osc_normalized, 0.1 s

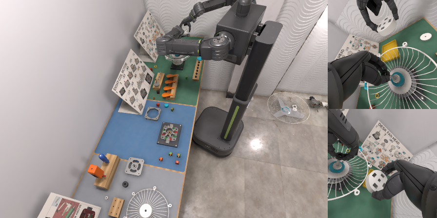R 511 -220 258, 1 0 -100, 98 17 1, 53, tips 13 6 105, 20 73 105, 6 70 105, -8 36 47, -18 35 43. L 507 -84 204, -1 1 -100, -71 70 1, 14, tips 13 -24 105, 20 -51 105, 5 -52 105, -8 -36 47, -18 -35 43. Base. Camera -174 972 1127, 38 -43 -82, -83 -55 -9

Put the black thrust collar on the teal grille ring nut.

[0.000, 0.000, 0.000, 0.000, 0.000, 0.000, 0.06, 0.000, 0.000, 0.000, 0.000, 0.000, 0.000, 0.000, 0.000, 0.000, 0.000, 0.000, 0.000, 0.000, 0.000, 0.000, -0.001, 0.000, -0.023, 0.000, 0.000, 0.000, 0.99, 0.000, 0.000, 0.000, 0.000, 0.000, 0.000, 0.000, 0.000, 0.000, 0.000, 0.000, 0.000, 0.000, 0.000, 0.000, 0.000, 0.000, 0.000]
